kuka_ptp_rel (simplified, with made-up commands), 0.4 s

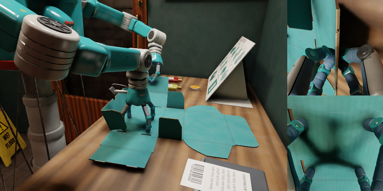R joints 62 24 -76 85 65 -80 28, 424 -67 15, 0 0 -100, 70 72 0, 101, tips 0 -57 123, 57 0 123, 0 58 123, -58 0 123. L joints 48 61 -62 103 93 -57 -3, 425 209 80, 0 -49 -87, -70 62 -35, 3, tips 0 10 119, 6 0 121, 0 -6 120, -10 0 120. Torso joints 479. Base. Camera 563 -654 340, -19 92 -35, 98 20 1

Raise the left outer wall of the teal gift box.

R: PTP_REL {A1 0.03, A2 -0.05, A3 -0.01, A4 0.00, A5 -0.01, A6 -0.05, A7 0.06}
R: GRIP(100.9)
R: SET_thumb({thumb_x 0.0, thumb_y -0.1, thumb_z -1.1})
R: SET_ring({ring_x 1.6, ring_y 0.0, ring_z -0.6})
L: PTP_REL {A1 16.30, A2 -12.04, A3 -7.08, A4 2.65, A5 -11.18, A6 -19.58, A7 24.62}
L: GRIP(0.0)
L: SET_thumb({thumb_x 0.0, thumb_y 0.5, thumb_z 1.0})
L: SET_middle({middle_x 0.0, middle_y 1.2, middle_z -1.1})
